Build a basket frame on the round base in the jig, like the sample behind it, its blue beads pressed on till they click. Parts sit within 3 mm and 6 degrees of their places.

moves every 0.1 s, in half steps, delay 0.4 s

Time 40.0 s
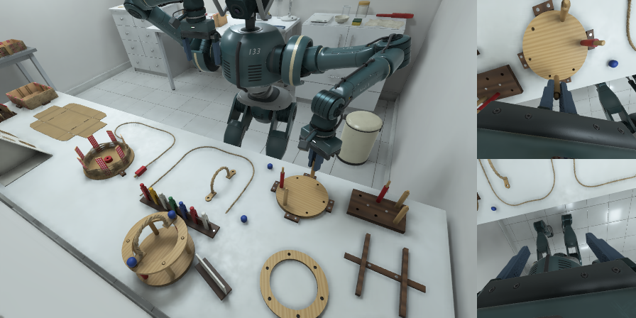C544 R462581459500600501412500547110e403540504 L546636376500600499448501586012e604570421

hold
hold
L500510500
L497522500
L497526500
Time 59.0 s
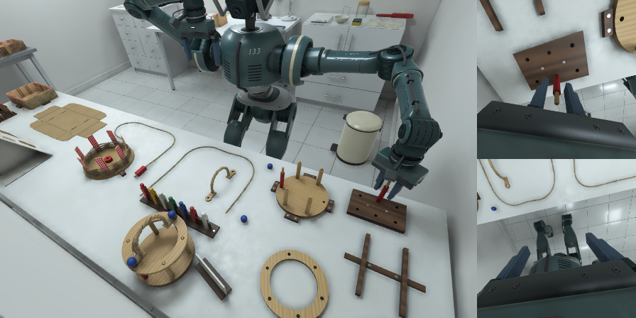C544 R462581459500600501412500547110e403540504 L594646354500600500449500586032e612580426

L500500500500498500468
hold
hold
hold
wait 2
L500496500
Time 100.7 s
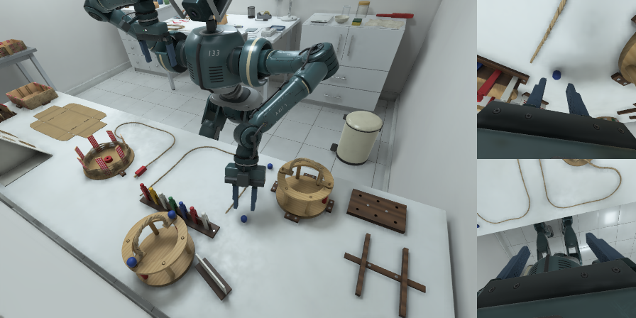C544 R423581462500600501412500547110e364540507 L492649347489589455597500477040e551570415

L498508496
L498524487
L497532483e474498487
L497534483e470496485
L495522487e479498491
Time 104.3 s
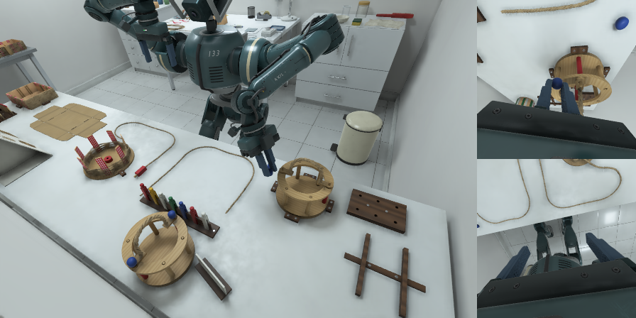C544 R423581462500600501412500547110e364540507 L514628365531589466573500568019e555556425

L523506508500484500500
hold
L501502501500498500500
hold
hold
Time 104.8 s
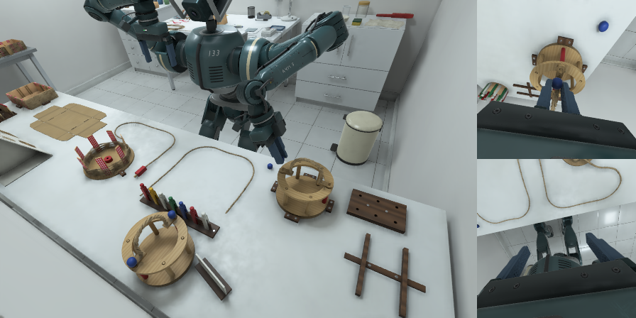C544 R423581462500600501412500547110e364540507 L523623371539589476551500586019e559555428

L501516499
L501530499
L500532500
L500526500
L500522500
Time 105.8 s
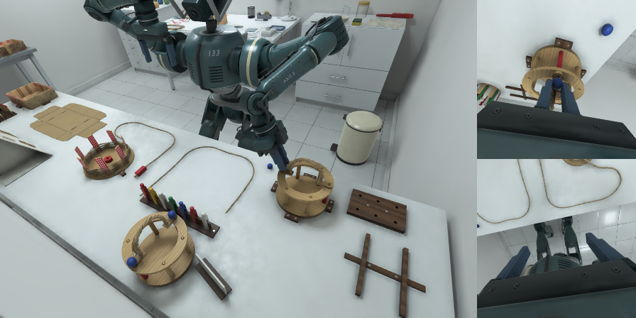C544 R423581462500600501412500547110e364540507 L524631372540589478548500588019e559557427

L500504500500500500508
hold
L500498500
L500498500501500501500
L500496500507500513500
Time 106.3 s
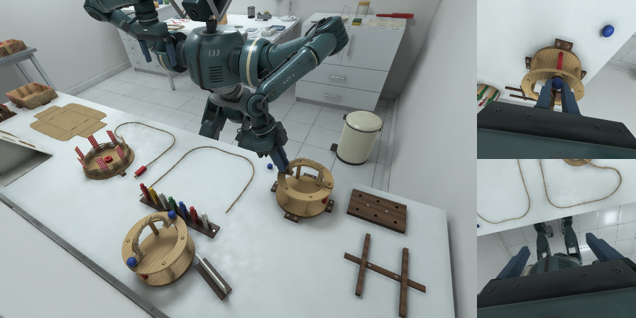C544 R423581462500600501412500547110e364540507 L524632372540589477548500588028e559558426

L499494501512500522500
L499492501515500528500
L497490500515500528500
L497490500516500529500
L496490502515500528500
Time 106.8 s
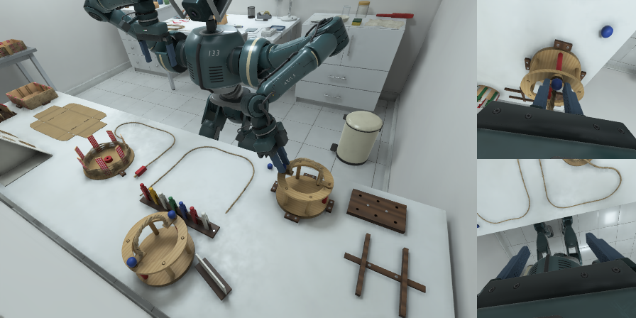C544 R423581462500600501412500547110e364540507 L524632372537591480548500588027e560559427

L497492503515500528500
L499492501515500525500
L500494500509500517500
hold
hold
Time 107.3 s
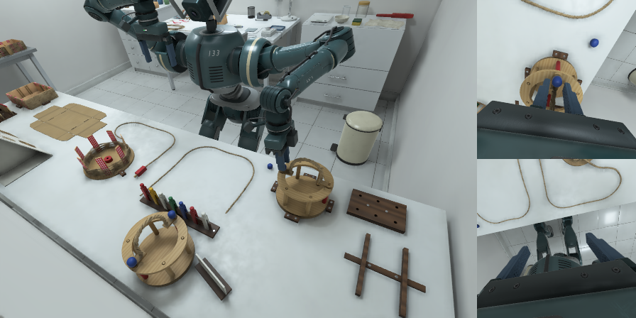C544 R423581462500600501412500547110e364540507 L524630372513599493548500588027e568566430

L499500501500500500474
hold
L500500500
hold
hold
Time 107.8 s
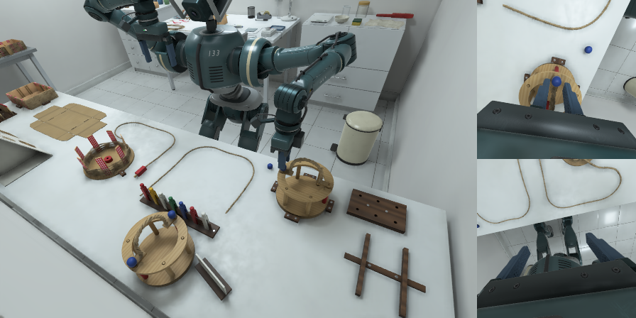C544 R423581462500600501412500547110e364540507 L523628372500600500548500588027e571569431

hold
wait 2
L500502500
L500510500
L500518500
L500522500
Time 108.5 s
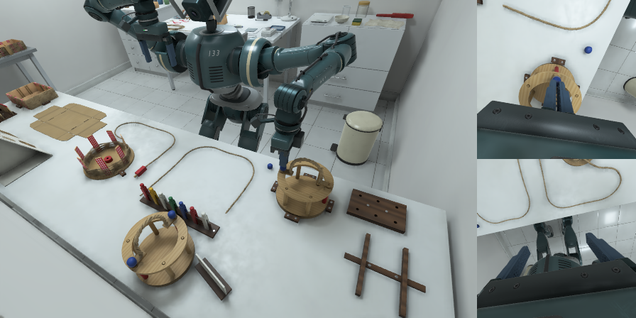C544 R423581462500600501412500547110e364540507 L523628372500600500548500588000e571569431

L500530500501500499500
L503536500
L504538501
L506540503
L506538503
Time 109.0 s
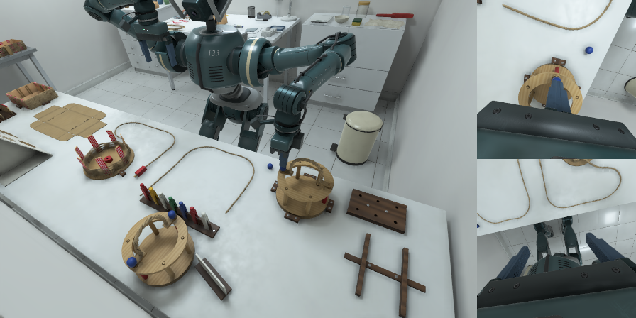C544 R423581463500600500412500547110e364539507 L523629372500600499548501588000e571570431

L506524503
L506508503
L504500501
L503494500501500501528
L500494500
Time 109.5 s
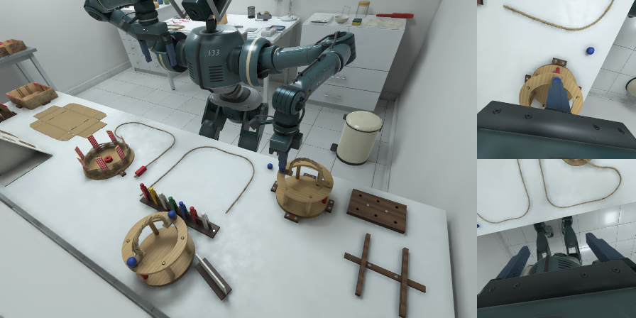C544 R423582463500600500412500547110e364540507 L523630372500600499548501588000e570569431

hold
L500498500
hold
hold
L500502500
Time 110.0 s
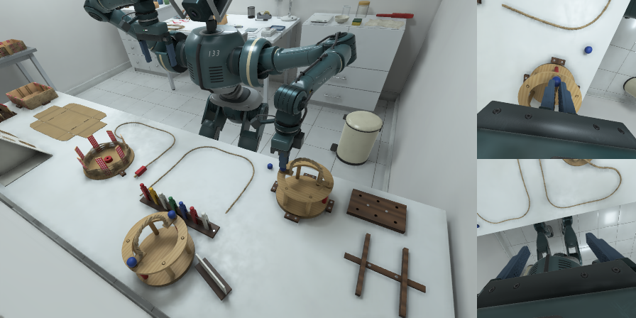C544 R423581462500600501412500547110e364540507 L523629372500600500548500588018e570569431

L500512500
L500522500
L500522500
L500516500
L500508500
L500504500
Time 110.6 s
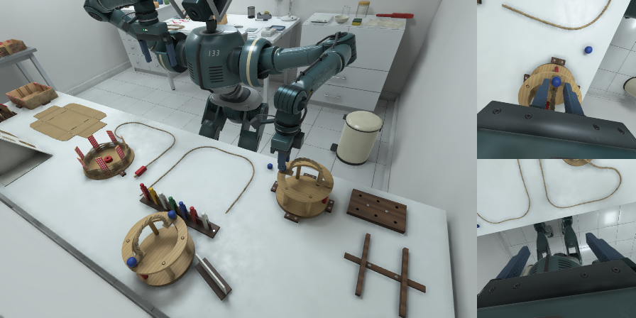C544 R423581462500600501412500547110e364540507 L523630372500600500548500588028e571569431

hold
L500500500500500500472
hold
hold
hold
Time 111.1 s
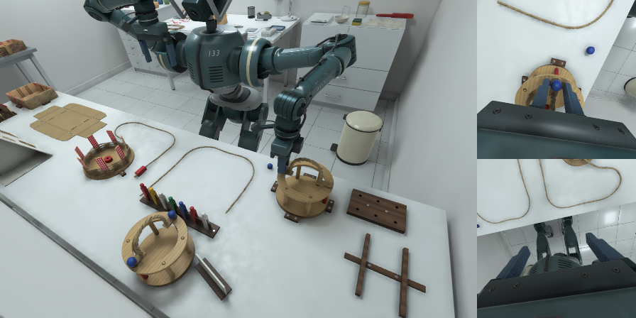C544 R423581462500600501412500547110e364540507 L523633372500600500548500588028e571570430

hold
L500496500
L500490500
hold
hold
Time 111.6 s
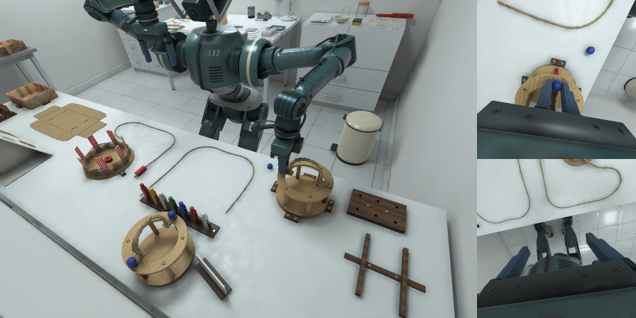C544 R423581462500600501412500547110e364540507 L523633372500600500548500588019e571570430

hold
L500506500
L500510500500500500510
L500508500
hold
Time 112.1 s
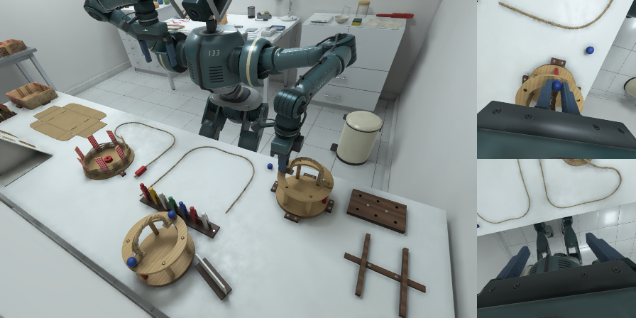C544 R423581462500600501412500547110e364540507 L523632372500600500548500588019e571570431

hold
L500498500
L500484500
L499466504500500500512
L492456526
L486464550
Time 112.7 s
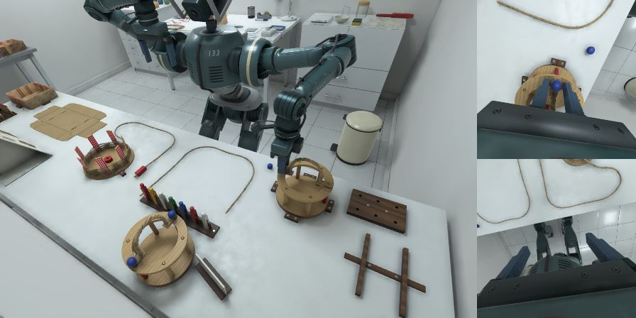C544 R423581462500600501412500547110e364540507 L523633372500600500548500588029e571570430

L481496570
L478530578
L478556578501502499500
L481568570
L487576551
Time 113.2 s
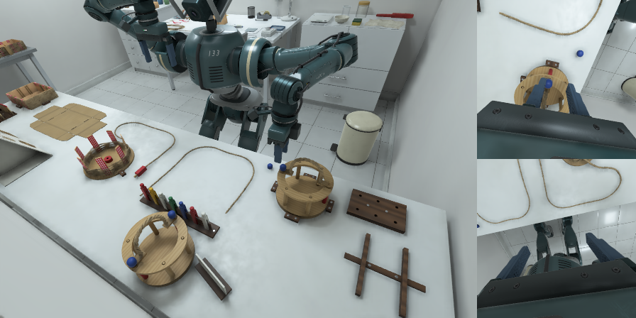C544 R423581462500600501412500547110e364540507 L521625380500600500548500588041e573570433

L492578534
L496566518
L499546507
L499524501
L500508500
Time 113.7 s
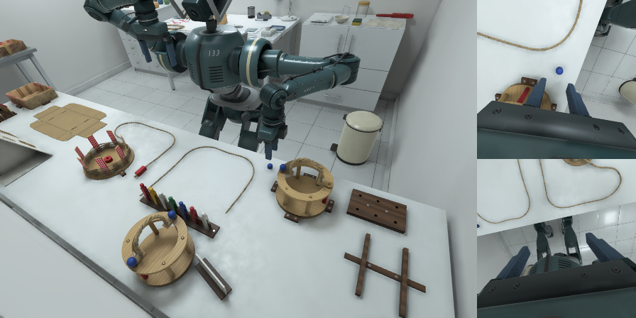C544 R423581462500600501412500547110e364540507 L517641397501600500549500587041e580587437

hold
hold
L500516497
L500532497
L501538499
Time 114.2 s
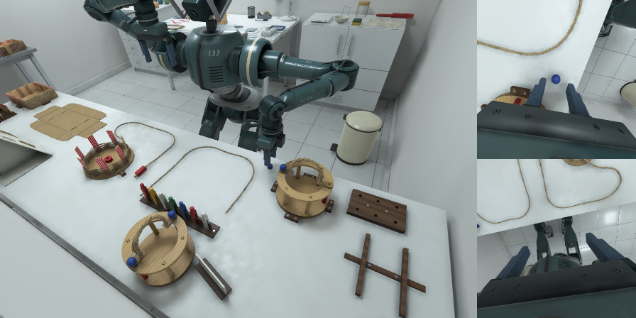C544 R423581462500600501412500547110e364540507 L516650399500600500549500587041e580592438

L501532499
L501518499
L500506500
hold
L497500500500500500460
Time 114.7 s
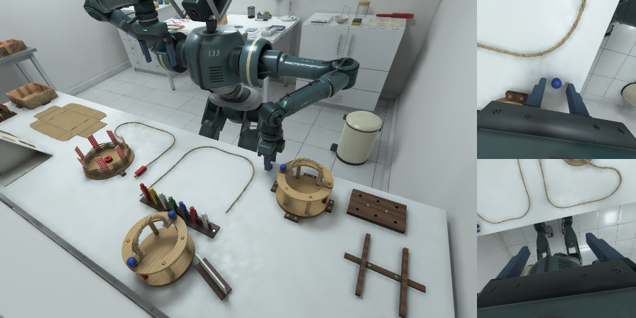C544 R423581462500600501412500547110e364540507 L517656398500600500549499587041e580591437

hold
L500500500
hold
hold
hold
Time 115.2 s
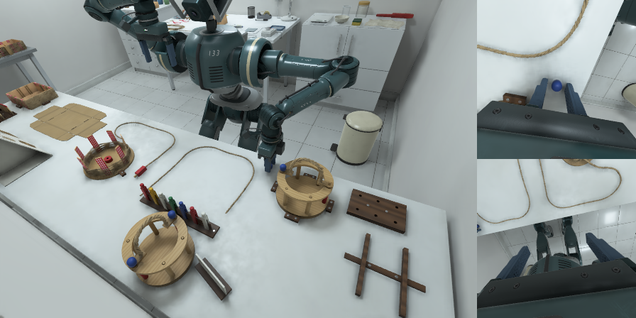C544 R423581462500600501412500547110e364540507 L516658398500600500549500587030e579589436

L500496500
L500482500
L501462499
L504434496
L508416491
L516406483
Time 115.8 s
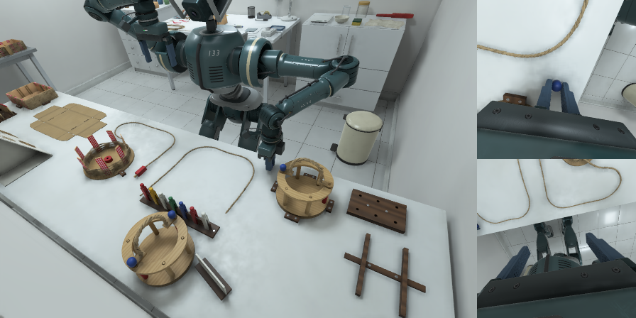C544 R423581462500600501412500547110e364540507 L516657398500600500549500587018e579589436

L526406472
L534412461e499474499
L541420454e496466499
L548430446500500500500e494456500
L553434440
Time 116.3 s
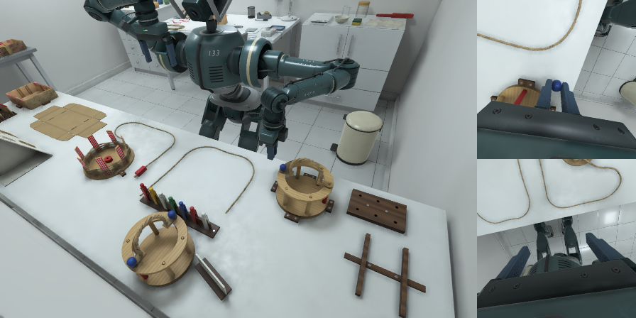C544 R423581462500600501412500547110e364540507 L518640396500600500549500587018e580591438

L559442435
L559452432
L562462429
L564470426
L564490426
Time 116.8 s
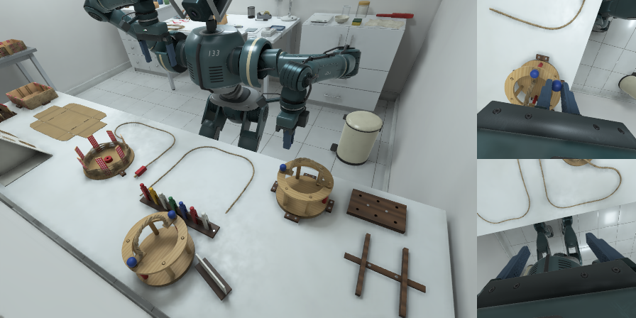C544 R423581462500600501412500547110e364539507 L530619383500600500549500587018e579580437

L562512429
L551546443
L534568461
L516566483
L505550494
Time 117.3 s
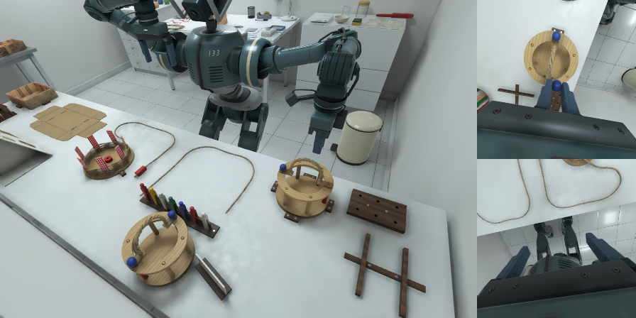C544 R423581462500600501412500547110e364539507 L546610364500600501549499587018e572567433

L500526500
L500510500
hold
hold
L500518500
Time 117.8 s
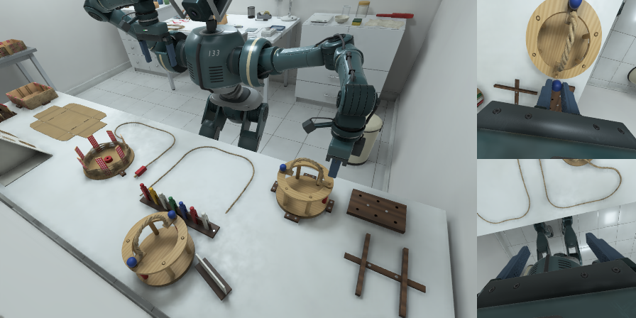C544 R423581462500600501412500547110e364539507 L554623355500600500549500587018e569570429

L500536500
L501540501
L500528500
L500520500
L500516500
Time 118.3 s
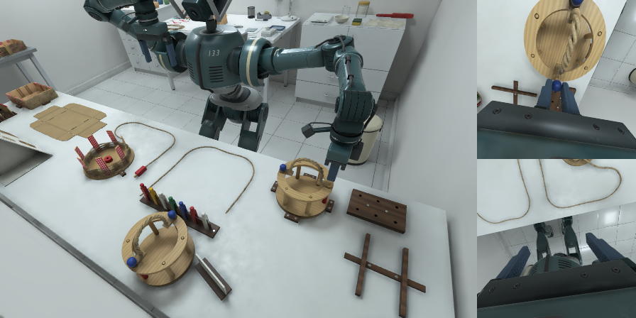C544 R423581462500600501412500547110e364539507 L554627355501600500549500587018e569571429

L500510500
hold
hold
L500504500500500500510
L500504500500500500509
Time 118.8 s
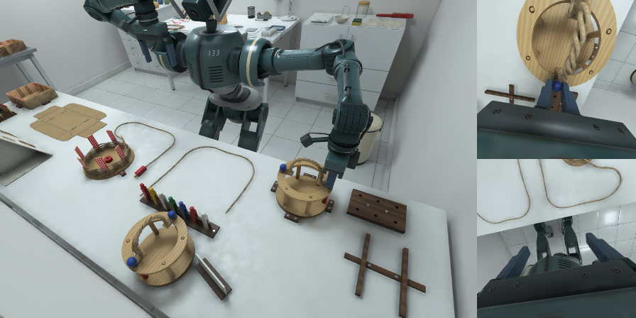C544 R423581462500600501412500547110e364539507 L554633355500600500549500587018e570573429

hold
hold
L500498500
L500490500
L500480500
L500474500
